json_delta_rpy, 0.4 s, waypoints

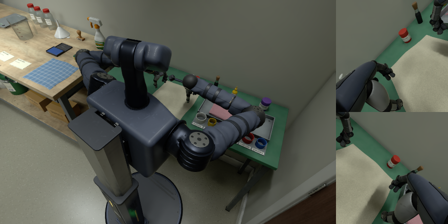R 483 43 75, 1 0 -100, 97 25 1, 56, tips 15 11 125, 24 82 125, 7 82 125, -10 40 66, -22 39 59. L 460 249 73, 1 -1 -100, -100 3 -1, 56, tips 15 -11 124, 24 -82 125, 7 -82 125, -10 -40 66, -21 -39 60. Base. Camera -247 -343 867, 53 39 -75, 62 -78 3

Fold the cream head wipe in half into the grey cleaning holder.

{"right": {"position": {"x": -0.9, "y": 5.8, "z": -1.0}, "rotation": {"roll": 0.1, "pitch": 0.0, "yaw": 0.0}, "grip": 0.59, "thumb": {"thumb_x": 0.0, "thumb_y": -0.2, "thumb_z": 0.0}, "middle": {"middle_x": 0.0, "middle_y": 0.1, "middle_z": 0.0}, "ring": {"ring_x": 0.0, "ring_y": 0.0, "ring_z": 0.1}, "little": {"little_x": 0.5, "little_y": -0.2, "little_z": -0.3}}, "left": {"position": {"x": -0.6, "y": 7.3, "z": 0.0}, "rotation": {"roll": 0.1, "pitch": 0.0, "yaw": -0.4}, "thumb": {"thumb_x": 0.0, "thumb_y": 0.1, "thumb_z": 0.0}, "index": {"index_x": 0.0, "index_y": 0.7, "index_z": 0.0}, "middle": {"middle_x": 0.0, "middle_y": 0.8, "middle_z": -0.1}, "ring": {"ring_x": 0.0, "ring_y": 0.6, "ring_z": -0.2}, "little": {"little_x": 0.3, "little_y": -0.1, "little_z": 0.2}}, "base": {"forward": -0.1, "left": 0.0, "turn_left": 0.0}}
